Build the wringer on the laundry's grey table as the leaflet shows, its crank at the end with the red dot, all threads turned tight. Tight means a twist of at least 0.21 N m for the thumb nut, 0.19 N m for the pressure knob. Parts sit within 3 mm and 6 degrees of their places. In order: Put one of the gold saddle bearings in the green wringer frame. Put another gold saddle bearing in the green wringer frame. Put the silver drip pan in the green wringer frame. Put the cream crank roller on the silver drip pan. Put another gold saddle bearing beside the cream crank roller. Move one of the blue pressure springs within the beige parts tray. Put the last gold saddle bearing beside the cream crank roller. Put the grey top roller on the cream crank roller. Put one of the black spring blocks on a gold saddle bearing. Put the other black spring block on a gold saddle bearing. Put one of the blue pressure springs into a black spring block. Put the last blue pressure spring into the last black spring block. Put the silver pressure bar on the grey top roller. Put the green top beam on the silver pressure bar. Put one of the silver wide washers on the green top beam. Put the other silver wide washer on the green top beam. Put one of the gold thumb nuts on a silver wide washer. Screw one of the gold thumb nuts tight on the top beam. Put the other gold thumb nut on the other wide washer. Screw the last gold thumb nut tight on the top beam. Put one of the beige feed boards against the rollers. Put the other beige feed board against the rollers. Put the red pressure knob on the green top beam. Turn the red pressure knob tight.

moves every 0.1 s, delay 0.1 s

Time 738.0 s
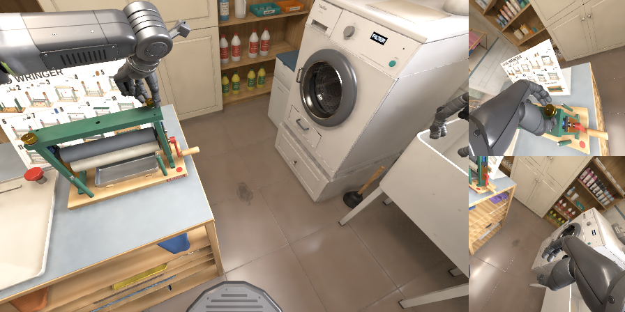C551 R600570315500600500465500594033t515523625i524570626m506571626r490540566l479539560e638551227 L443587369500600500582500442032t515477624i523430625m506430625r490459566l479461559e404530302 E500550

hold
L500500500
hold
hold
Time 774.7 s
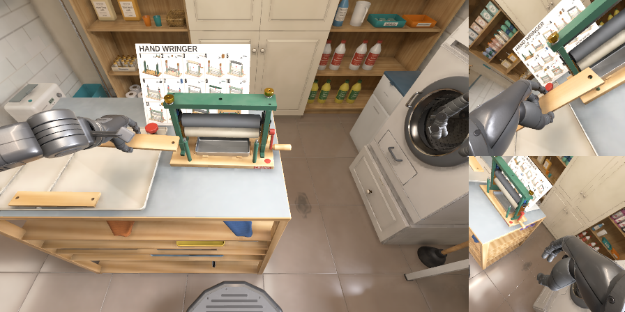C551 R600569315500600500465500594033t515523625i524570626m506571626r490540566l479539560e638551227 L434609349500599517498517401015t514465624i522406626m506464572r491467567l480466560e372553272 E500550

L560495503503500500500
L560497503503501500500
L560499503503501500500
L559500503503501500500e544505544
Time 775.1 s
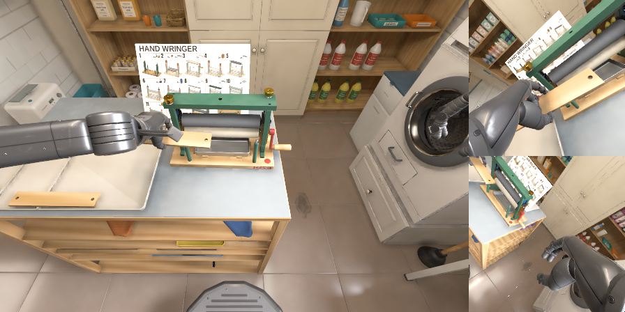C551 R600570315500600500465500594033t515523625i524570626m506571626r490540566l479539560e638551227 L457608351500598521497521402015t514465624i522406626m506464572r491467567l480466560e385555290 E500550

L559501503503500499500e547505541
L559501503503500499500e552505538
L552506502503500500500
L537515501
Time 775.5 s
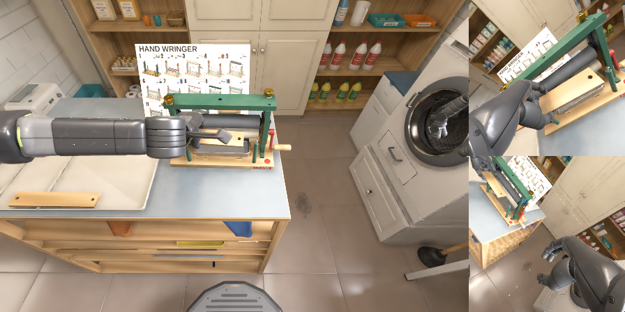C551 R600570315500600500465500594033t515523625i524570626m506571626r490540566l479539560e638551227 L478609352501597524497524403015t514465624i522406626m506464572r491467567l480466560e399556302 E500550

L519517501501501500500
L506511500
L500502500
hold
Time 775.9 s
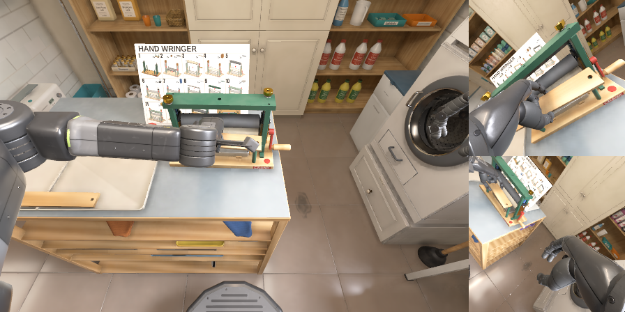C551 R599570315500600500465500594033t515523625i524570626m506571626r490540566l479539560e637551227 L488614353500597525497525403015t515465624i522406626m506464572r491467567l480466560e409561307 E500550

hold
hold
hold
L498499499
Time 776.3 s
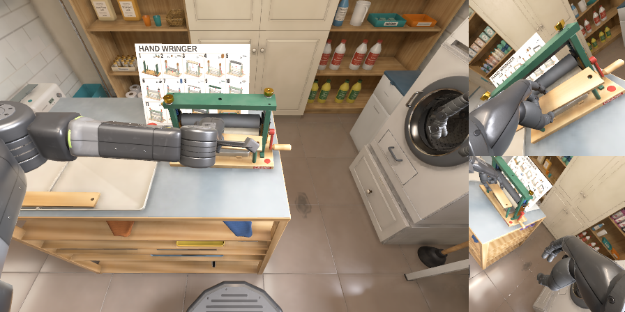C551 R600570315500600500465500594033t515523625i524570626m506571626r490540566l479539560e638551227 L489614352500597526496526403015t515465624i522406626m506464572r491467567l480466560e409561307 E500550

L497499499
hold
hold
L499499500
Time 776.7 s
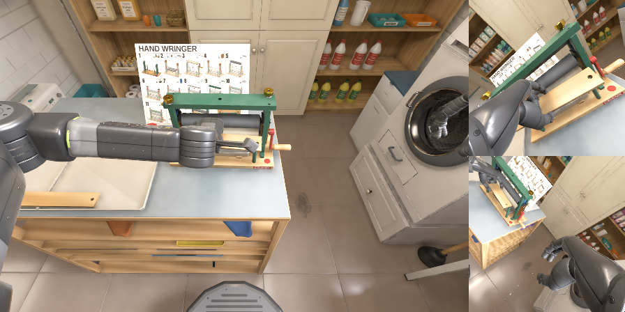C551 R600570315500600500466500594033t515523625i524570626m506571626r490540566l479539560e638551227 L488614352501597526496526403015t515465624i522406626m506464572r491467567l480466560e409561307 E500550

hold
L499499501500499500500
L499500504500498499500
L499502508500497498500
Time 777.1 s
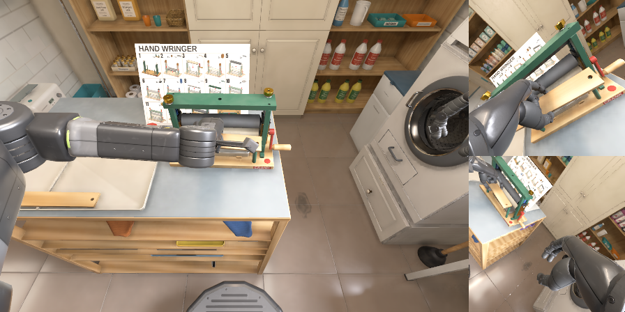C551 R600570315500600500465500594033t515523625i524570626m506571626r490540566l479539560e638551227 L488614352500597526497526403015t514465624i522406626m506464572r491467567l480466560e409561307 E500550

L500503510499497497500
L500503510499497497500
L500501507
L499500503
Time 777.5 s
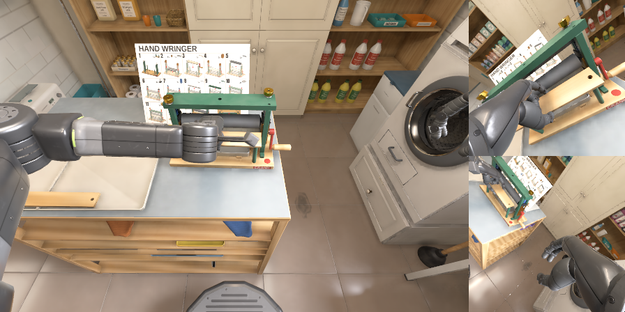C551 R600570315500600500465500594033t515523625i524570626m506571626r490540566l479539560e638551227 L489615356502597525501525403015t515465624i522406626m506464572r491467567l480466560e410562307 E500550

hold
hold
L498499499501500501500
hold
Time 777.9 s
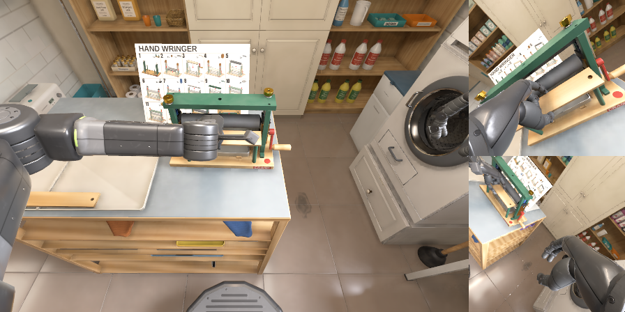C551 R600570315500600500465500594033t515523625i524570626m506571626r490540566l479539560e638551227 L489615357503597525502525403015t515465624i522406626m506464572r491467567l480466560e410562308 E500550

L499499499500500501500
hold
hold
L499499499
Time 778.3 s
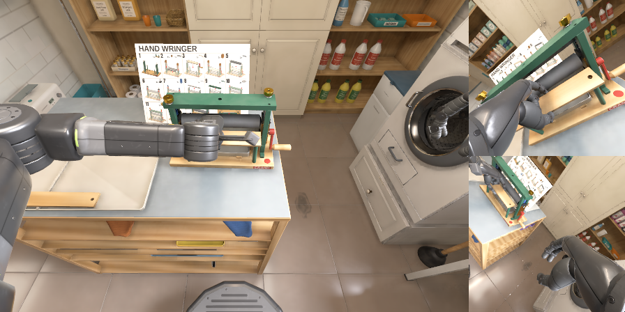C551 R600570315500600500465500594033t515523625i524570626m506571626r490540566l479539560e638551227 L488615357501597525502525403015t515465624i522406626m506464572r491467567l480466560e410562308 E500550

hold
L499500500499500499500
L499501500497500498500e500497500
L499503501494500498500
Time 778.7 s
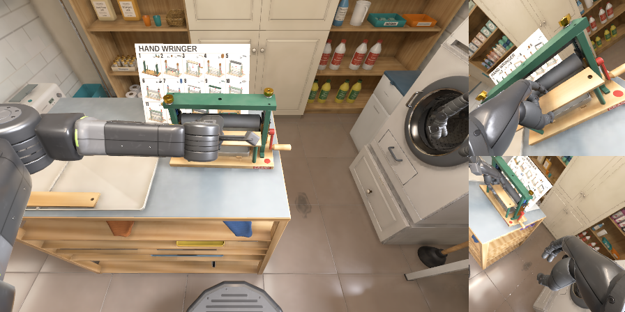C551 R600570315500600500465500594033t515523625i524570626m506571626r490540566l479539560e638551227 L489615357502597524502524403015t515465624i522406626m506464572r491467567l480466560e410562308 E500550

L499503502493500499500
L499503501494500500500
hold
hold
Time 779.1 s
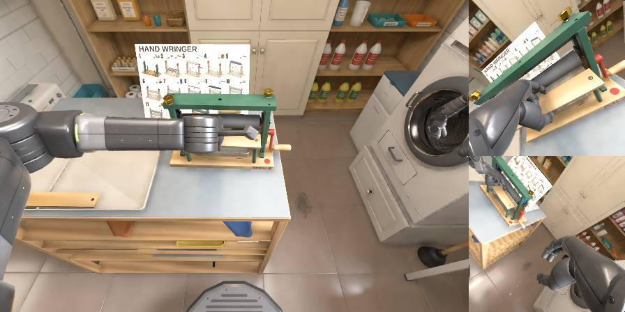C551 R600570315500600500465500594033t515523625i524570626m506571626r490540566l479539560e638551227 L489617357503599516502516401014t514465624i522406626m506464572r491467567l480466560e410561308 E500550

hold
L499496500
L499492500
L499492500
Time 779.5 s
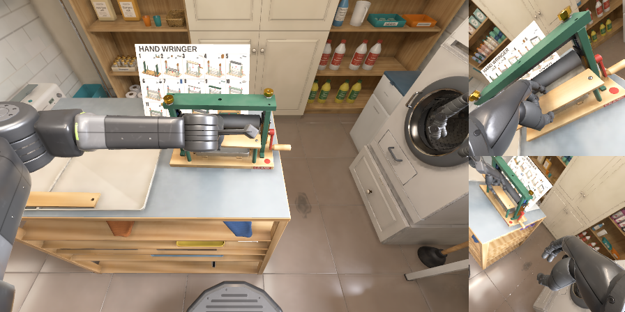C551 R600570315500600500465500594033t515523625i524570626m506571626r490540566l479539560e638551227 L489616357503599516502516401014t515464624i522405626m506464572r491467567l480466560e410561308 E500550

hold
hold
hold
L497500500505501494500
L496501500509502490500
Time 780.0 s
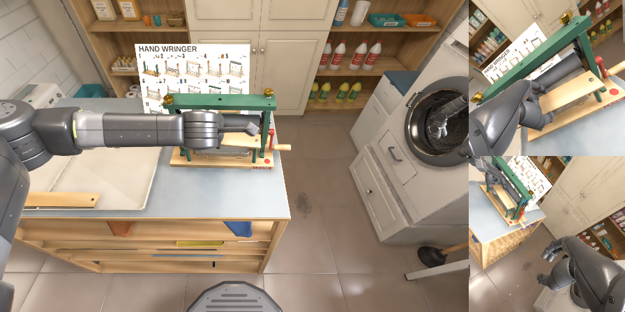C551 R600570315500600500465500594033t515523625i524570626m506571626r490540566l479539560e638551227 L489615357503599516502516401014t515464624i522406626m506464572r491467567l480466560e410560308 E500550

L496501498508502491500
hold
hold
hold
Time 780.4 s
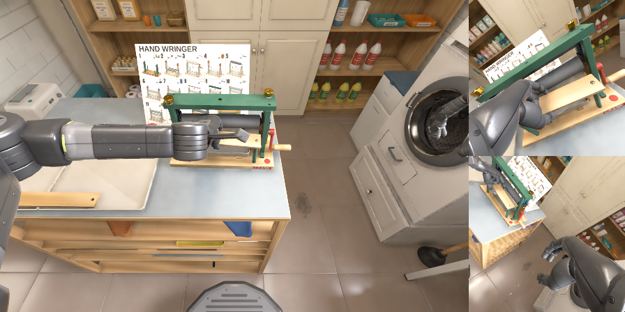C551 R600570315500600500465500594033t515523625i524570626m506571626r490540566l479539560e638551227 L488615357513596524502524403014t515465624i522406626m506464572r491467567l480466560e405564305 E500550

L498501500505500494500
L497501499508500490500e486512490
L496501498507500491500
hold
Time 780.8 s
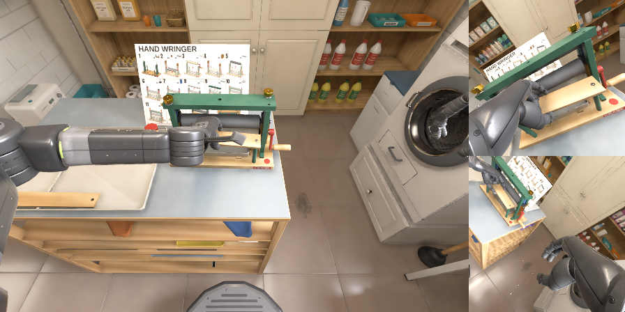C551 R600570315500600500466500594033t515523625i524570626m506571626r490540566l479539560e637551227 L488616357519594529504529404014t515464624i522406626m506464572r491467567l480466560e402566303 E500550

Lt500502501
hold
L500500500
Lt500502501
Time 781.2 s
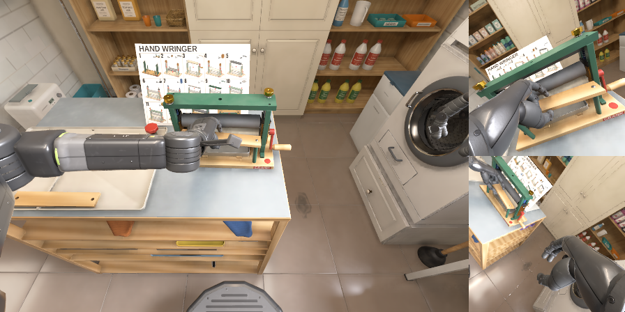C551 R600570315500600500465500594033t515523625i524570626m506571626r490540566l479539560e638551227 L488615357522592532505531405009t515462624i521410626m506464572r491467567l480466560e401567302 E500550

hold
L498500499
hold
hold
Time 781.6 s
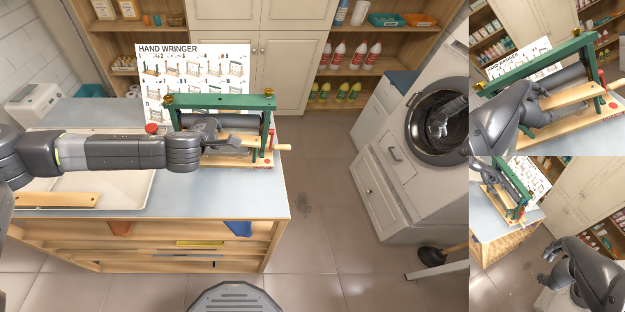C551 R600570315500600500465500594033t515523625i524570626m506571626r490540566l479539560e638551227 L488616357522592532505531405011t515464624i521410626m506464572r491467567l480466560e401567302 E500550

hold
Lt500508500i499496499
hold
Lt500509500i500497499
hold
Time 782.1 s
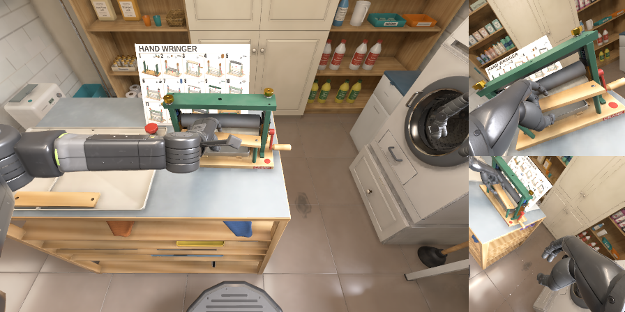C551 R600570315500600500465500594033t515523625i524570626m506571626r490540566l479539560e638551227 L488616357522592532505531405020t515471625i521407625m506464572r491467567l480466560e401567302 E500550

hold
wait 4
L499497498
L499494496
L498491494
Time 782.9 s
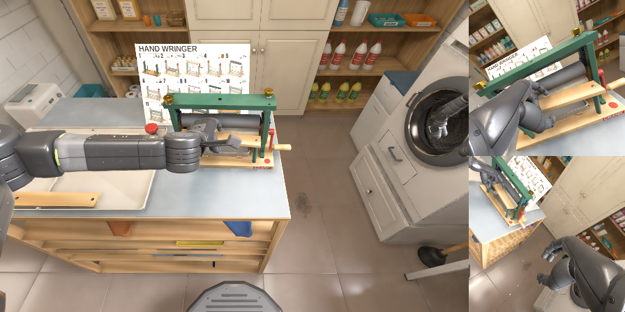C551 R600570315500600500465500594033t515523625i524570626m506571626r490540566l479539560e638551227 L488616357522592531505531405023t515474625i521407625m506464572r491467567l480466560e401567302 E500550

L496491492500501500500
L489493490500504502500
L482496490501507504500e482489489
L476498490502509506500
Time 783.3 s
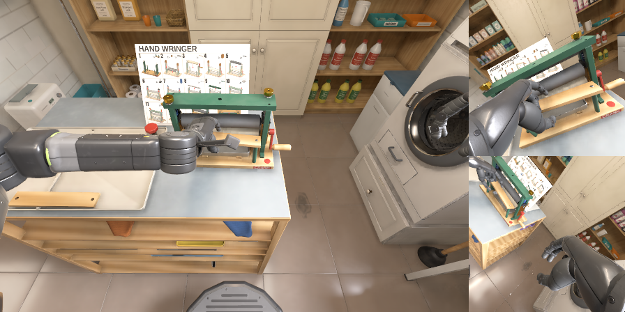C551 R600570315500600500465500594033t515523625i524570626m506571626r490540566l479539560e638551227 L487613354522592531502531405023t515474625i521407625m506464572r491467567l480466560e399566301 E500550

L475499491502509506500
L475499491502509507500
L475500491502509506500
L475500491502510506500
